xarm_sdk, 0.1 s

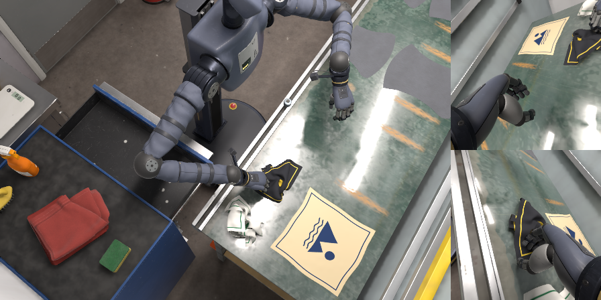R 371 -305 16, -1 0 -100, 74 67 -1, 29, tips 15 25 124, 21 69 125, 4 69 125, -12 69 122, -27 72 109. L 485 82 163, 0 0 -100, -78 63 0, 35, tips 15 -22 124, 21 -71 125, 4 -72 125, -12 -73 121, -28 -74 109. Base. Camera 573 -770 1581, -23 31 -92, 82 57 -2
right.set_servo_cartesian([370.5, -304.6, 15.7, -179.6, -0.4, 132.4])
right.set_gripper_position(259)
right.move_thumb(15.1, 24.8, 124.4)
right.move_index(20.9, 69.1, 125.0)
right.move_middle(4.1, 68.9, 125.1)
right.move_ring(-12.3, 69.1, 121.8)
right.move_little(-27.4, 71.8, 109.4)
left.set_servo_cartesian([484.9, 82.3, 163.4, -179.9, 0.1, -128.8])
left.set_gripper_position(309)
left.move_thumb(15.1, -21.7, 124.0)
left.move_index(20.8, -71.2, 125.1)
left.move_middle(3.9, -72.1, 125.3)
left.move_ring(-12.2, -72.6, 121.3)
left.move_little(-27.9, -74.4, 109.3)
base.move(0.0, 0.0, 0.0)

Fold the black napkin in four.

right.set_servo_cartesian([370.7, -304.7, 14.1, -179.6, -0.4, 132.4])
right.set_gripper_position(261)
right.move_thumb(15.3, 24.3, 124.4)
right.move_index(20.9, 69.2, 125.0)
right.move_middle(4.1, 69.4, 124.9)
right.move_ring(-12.4, 69.1, 121.8)
right.move_little(-27.3, 71.9, 109.3)
left.set_gripper_position(308)
left.move_thumb(15.3, -21.4, 124.0)
left.move_index(20.7, -71.6, 125.5)
left.move_middle(3.9, -72.3, 125.3)
left.move_ring(-12.3, -73.1, 121.4)
left.move_little(-27.5, -74.6, 109.3)
base.move(0.1, 0.0, 0.0)
